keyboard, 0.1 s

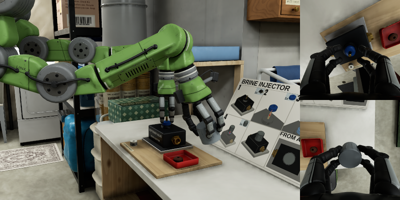R 155 229 753, 37 93 3, 42 -14 -90, 35, tips 18 -26 146, 18 25 146, -18 25 146, -18 -25 146. L 62 280 1086, 1 100 0, -1 0 -100, 40, tips 19 28 147, 18 -28 147, -18 -28 147, -18 28 147. Base. Camera 403, 0 19 98, 100 1 0

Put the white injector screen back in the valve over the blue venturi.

R> x15 L> a9 r6 l2
